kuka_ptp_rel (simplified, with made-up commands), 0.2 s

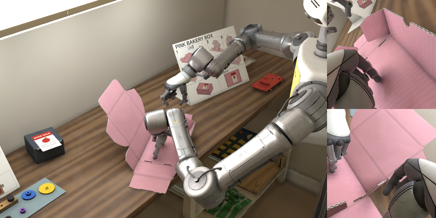R joints 49 64 -65 127 40 -54 52, 591 -166 110, 5 6 -100, 85 53 7, 29, tips 14 19 124, 17 81 123, 7 47 81, -11 44 71. L joints 43 35 -49 106 67 -65 -30, 594 38 18, 14 -1 -99, -1 100 -1, 53, tips 11 -3 134, 16 -98 136, 7 -47 80, -10 -44 71. Torso joints 770. Base. Camera 223 1409 1063, 22 -83 -52, -96 -26 2

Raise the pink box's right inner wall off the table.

R: PTP_REL {A1 -0.82, A2 4.06, A3 -1.55, A4 -2.23, A5 4.72, A6 9.66, A7 -11.63}
R: GRIP(29.9)
R: SET_thumb({thumb_x 0.1, thumb_y -0.3, thumb_z -1.0})
R: SET_index({index_x -0.5, index_y 1.2, index_z 0.1})
R: SET_ring({ring_x 0.0, ring_y 0.0, ring_z 1.2})
L: GRIP(38.1)
